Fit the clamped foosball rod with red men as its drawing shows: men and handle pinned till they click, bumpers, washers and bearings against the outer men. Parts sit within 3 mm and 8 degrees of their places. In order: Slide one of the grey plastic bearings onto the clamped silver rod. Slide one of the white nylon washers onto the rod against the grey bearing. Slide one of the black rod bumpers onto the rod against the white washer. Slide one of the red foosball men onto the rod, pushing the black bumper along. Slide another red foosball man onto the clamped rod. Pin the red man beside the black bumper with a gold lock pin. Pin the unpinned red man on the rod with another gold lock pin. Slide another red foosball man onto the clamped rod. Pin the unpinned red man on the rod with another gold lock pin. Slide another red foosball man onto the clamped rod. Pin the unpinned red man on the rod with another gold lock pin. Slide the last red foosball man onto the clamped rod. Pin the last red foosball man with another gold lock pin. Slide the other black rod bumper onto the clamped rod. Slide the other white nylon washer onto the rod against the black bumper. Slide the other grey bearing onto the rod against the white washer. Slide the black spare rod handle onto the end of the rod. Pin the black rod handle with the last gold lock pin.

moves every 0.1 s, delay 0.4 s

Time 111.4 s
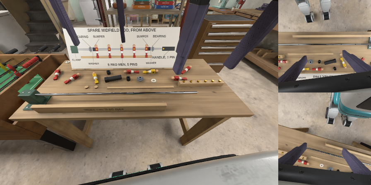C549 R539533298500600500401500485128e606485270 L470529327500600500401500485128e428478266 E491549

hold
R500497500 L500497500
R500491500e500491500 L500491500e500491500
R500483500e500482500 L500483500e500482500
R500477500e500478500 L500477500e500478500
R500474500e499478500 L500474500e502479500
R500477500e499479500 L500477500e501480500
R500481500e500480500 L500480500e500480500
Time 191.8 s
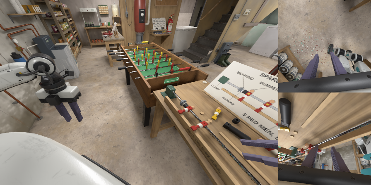C543 R600601279441571539445500417046e627537180 L423600311500599487600501504042e368542270 E525542

hold
hold
E488500
E463500
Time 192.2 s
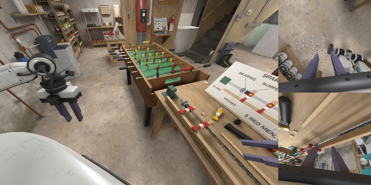C543 R600601279441571539444500417046e627538180 L423600311500599487600501504042e368542270 E525542

E430500
E399500
E378500
E372500
E382500
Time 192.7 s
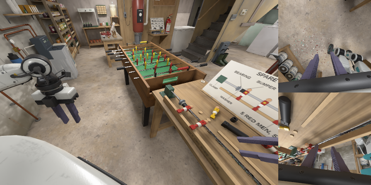C543 R597601284439571536449500414046e629538187 L419600307500599487600501509042e366542263 E522542

E406500
E442500
hold
hold
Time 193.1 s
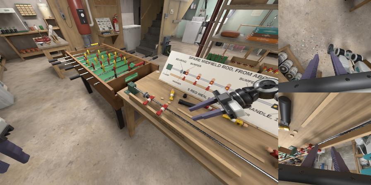C543 R566601319430571509488500401046e635538242 L394600268506599488588501548042e363542207 E498542

hold
hold
hold
hold
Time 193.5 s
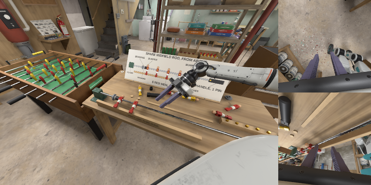C543 R526601338432571481527500404046e619538294 L387600225510599491562501578042e382542156 E476542

R508501498500501498484
R519502496499502496500
R535504494498504493500
R549506492498506490500
R556507489497507488500
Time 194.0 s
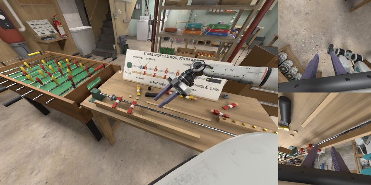C543 R525601338432571480528500404046e618538295 L387600223510599491561501579042e382542155 E475542

R559507488497507487500
R561507489498508487500
R561507489498508487500
R561507489498508487500e509505469
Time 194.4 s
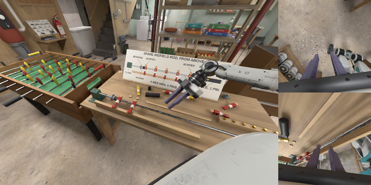C543 R543603335440578483520495402030e624539286 L387600223510599491561501579042e382542155 E475542

R561507489498508487500e507507471
R562507489499509487500
R562507489499509487500
R562506488499509488500
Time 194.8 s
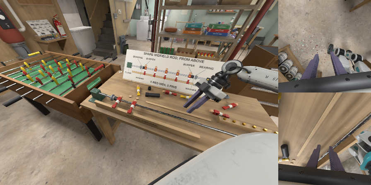C543 R570606329454588488506489401030e630540271 L387600223510599491561501579042e382542155 E475542

R561506489500509488500e502501476
R562506489501509487500e501502478
R561506490501509488500e500500480
R559506490502509488500 Le500499500
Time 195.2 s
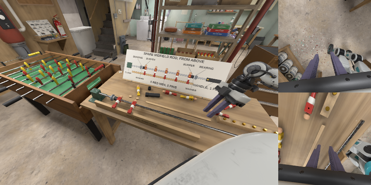C543 R597609324469595492490488401030e633542258 L387600224510599491561501579042e382542155 E475542

R556505490502509489500
R548504491502507491500
R537503494502505492500
R525502496501504494500
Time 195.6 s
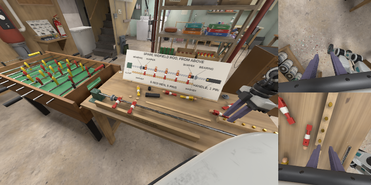C543 R624612319486599496474492404030e633543247 L387600223510599491561501579042e383542155 E475542

R515501498500503497500
R507501500
R502500500500500499500
R500500500
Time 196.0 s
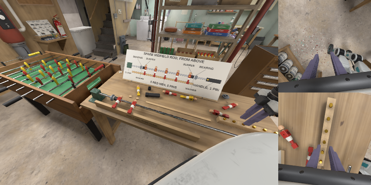C543 R643613315498600500463499407030e633542242 L387600223510599491561501579042e382542155 E475542

hold
hold
R499503500
R499506500
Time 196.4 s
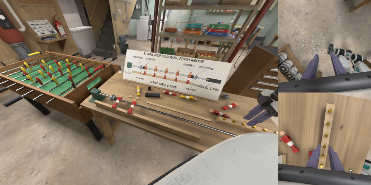C543 R646613315500600500462500408030e633541241 L387600223510599491561501579042e382542155 E475542

R499509500
R500512500
R500511501501500500500
R500509500
R500505500
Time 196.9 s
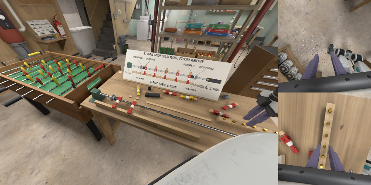C543 R646614315500600500462500408030e633541241 L387600223510599491561501579042e382542155 E475542

R500502500
R500501500
R500501500500500500470
R500500500
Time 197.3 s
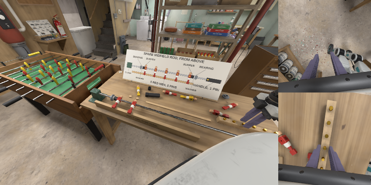C543 R646619315500600500462500408030e633542241 L387600223510599491561501579042e382542155 E475542

hold
hold
hold
hold
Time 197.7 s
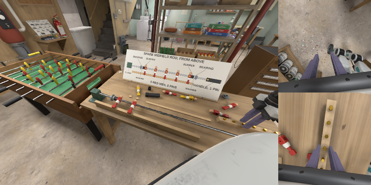C543 R646620315500600500462500408030e633542241 L387600223510599491561501579042e382542155 E475542

hold
hold
hold
hold
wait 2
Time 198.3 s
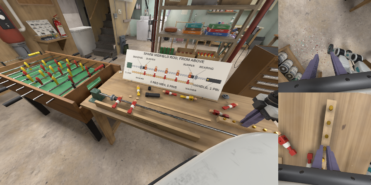C543 R646620315500600500462500408012e633542241 L387600223510599491561501579042e382542155 E475542

R500492500
R500482500
R499473499e500498498
R495468501500498500500e500499499
R478474505500490500500e500499502
R460485509499481500500 Le500501500
R447493513499475500500
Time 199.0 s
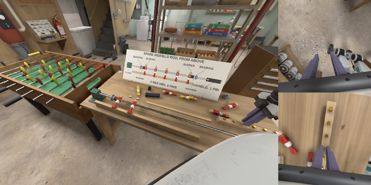C543 R646616315500600501462501408012e633541241 L387600223510599491561501579042e382542155 E475542

R441496514499473501500
R439496514500472501500
R438497513500472501500
R438497514500472501500
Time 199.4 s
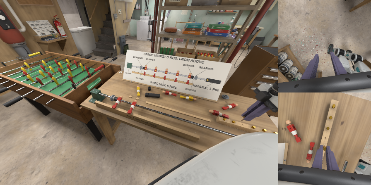C543 R636606317501600501476501403012e633541242 L387600224510599491561501579042e382542155 E475542

R439497514499472501500
R439497514499472501500
R439497514500472501500
R439497514501472501500
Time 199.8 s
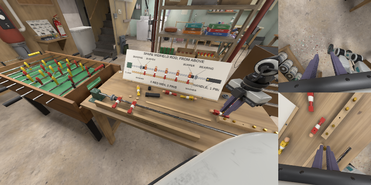C543 R610603323501600500519500402012e633539252 L387600224510599491561501579042e382542155 E475542

R438497514500471501500
R439497514500472501500
R439496514500472501500
R439496514500472501500e463495547 Le500500499
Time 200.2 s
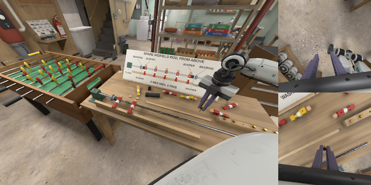C543 R583602330501600499559499419012e630538272 L387600223510599491561501579042e382542155 E475542

R439497514500472501500
R439496515501472501500
R439497514501472501500
R439497514501472501500
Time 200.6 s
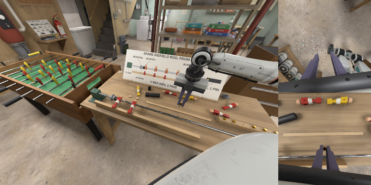C543 R555600336500600499588499452012e618538296 L387600223510599491561501579042e382542155 E475542

R439497514501472501500e446497526
R439497515500472501500e444496521
R439497515500472501500e442497516
R439497515501472502500e440497511
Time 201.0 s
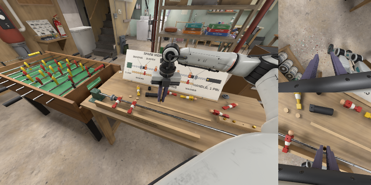C543 R528599343500600499600499494012e597536315 L387600223510599491561501579042e382542155 E475542

R439497515501472502500
R439496515501472501500
R442497514502473501500
R458504511502480501500
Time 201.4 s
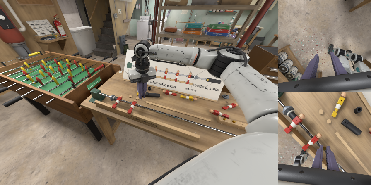C543 R504598348501600498595500532012e571535325 L387600224510599491561501579042e382542155 E475542

R477509507501489501500
R492508505
R499503503501499501500
hold
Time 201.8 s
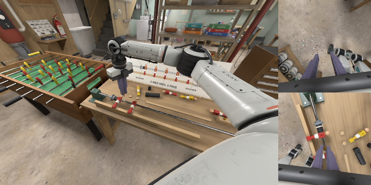C543 R474596355500600498569501573012e542533325 L387600223510599491561501579042e383542155 E475542

R500500500
hold
R499503501
R498506501
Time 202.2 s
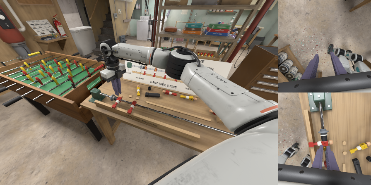C543 R467599357500600499560501580012e535535323 L387600223510599491561501579042e382542155 E475542

R498506501
R498505502
R499506501
R500507500
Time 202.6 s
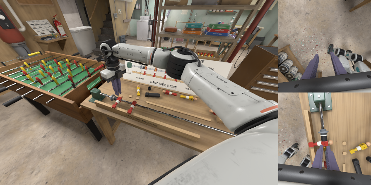C543 R467599357499600500561501580012e535535323 L387600223510599491561501579042e382542155 E475542

R500508500
R499509501
R499509501
R500508500499500499500
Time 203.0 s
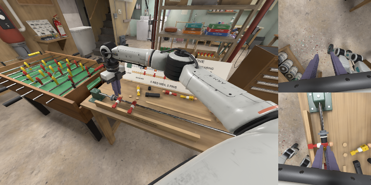C543 R466602358500600499561501580012e533536323 L387600223510599491561501579042e382542155 E475542

R500502500
hold
hold
R500504500
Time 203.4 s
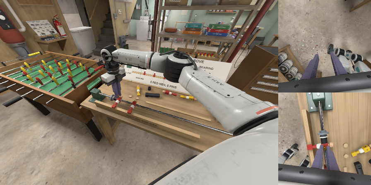C543 R466605358500600499561501580012e533538323 L387600224510599491561501579042e382542155 E475542

R500508500500500501500
R500511500
R500512500
R500513500
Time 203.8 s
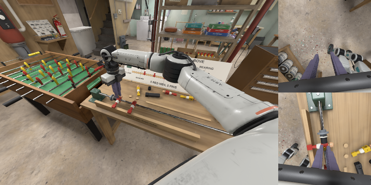C543 R466605358500600499561501579012e532538323 L387600223510599491561501579042e382542155 E475542

R500515500500500500500
R500513500
R500510500
hold
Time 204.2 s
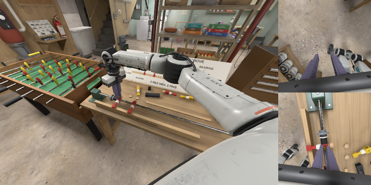C542 R466607358499600499561501579012e533539323 L387600224510599491561501579042e382543155 E475542

hold
hold
R500505500
R500502500500500500518
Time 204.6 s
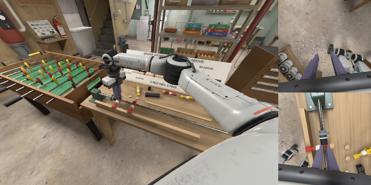C542 R466610358499600500561501579012e533540324 L387600224510599491561501579042e382543155 E475542

R500501500
hold
hold
hold
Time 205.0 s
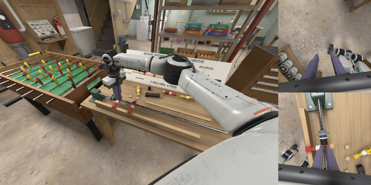C542 R466610358499600500561501579012e533540323 L387600224510599491561501579042e382543155 E475542

hold
R500499500
R501491500
R505483499500502500500
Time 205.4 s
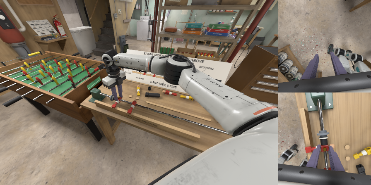C543 R466610358499600500561501579030e533540323 L387600224510599491561501579042e382542155 E475542

R522486495499510500500
R540493490499517500500
R553499488500522500500
R558501486499525500500
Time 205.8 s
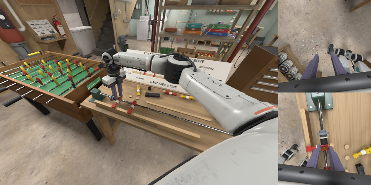C543 R467607358499600500561501579030e534539323 L387600223510599491561501579042e382542155 E475542

R559503485499526500500
R559504485499526499500
R560504485498526499500
R560503486498526499500
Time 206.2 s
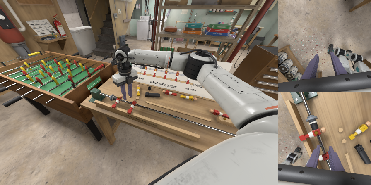C543 R482605354499600500577501563030e553538326 L387600223510599491561501579042e382542155 E475542

R560503486499526499500
R559503485499526499500
R559503485499526500500
R560504486499525500500
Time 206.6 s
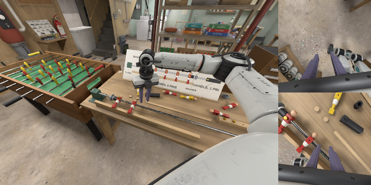C543 R511606347498600500597501524030e580538323 L387600223510599491561501579042e382542155 E475542

R560504486499525499500
R559503486499526499500
R559503485499526499500
R559503485499525499500
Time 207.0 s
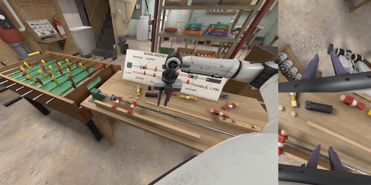C543 R534607341498600500599502489030e604539310 L387600223510599491561501579042e383542155 E475542

R559503486499525499500
R559503486499526499500e521499452
R559503486499525499500e516501452 Le500499500
R558503486499525499500e513501454
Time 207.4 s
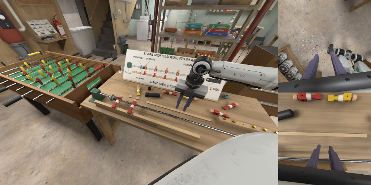C543 R564609334499600500585501447030e622538290 L387600223510599491561501579042e382542155 E475542

R558503486500525499500
R559504486500525499500
R559503486500526499500
R559503486500526499500e501502471
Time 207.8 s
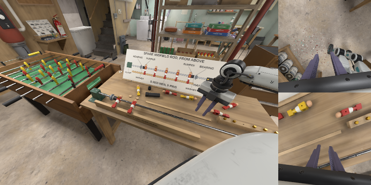C543 R590610327499600500558500419030e631537267 L387599223510599491561501579042e382542155 E475542

R559503486500525499500
R558503486500525499500
R557503486499524499500
R554502488500523500500e500503492
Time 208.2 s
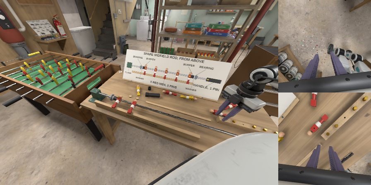C543 R616611321499600500522500402030e634536249 L387600223510599491561501579042e382542155 E475542

R545502490500520499500
R536502491500515499500
R524501494500510499500
R514501497500506499500
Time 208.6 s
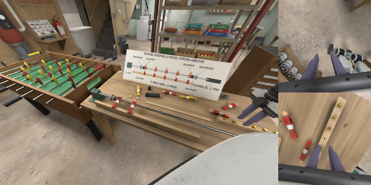C543 R642613314499600500484499401030e633537241 L387600223510599491561501579042e383542155 E475542

R506501499500503499500
R502500500
hold
hold
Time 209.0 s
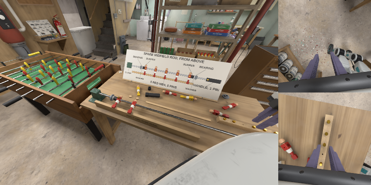C543 R656613311499600500463500407030e633537240 L387600223510599491561501579042e382542155 E475542

R499503500
R499506501
R499509501
R500511500
R500510500
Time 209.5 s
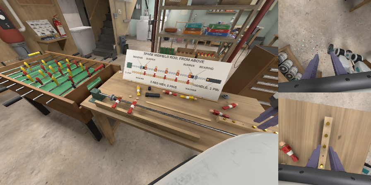C543 R657614311500600500462500408030e633537240 L387600223510599491561501579042e382542155 E475542

R500508500
R500505500
R500503501
hold
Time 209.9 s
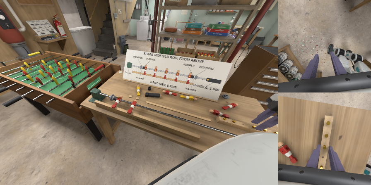C543 R656617311500600500462500408030e633538240 L387600223510599491561501579042e382542155 E475542

R499500500
R499500500500500500470e500503500
Re500503500
hold
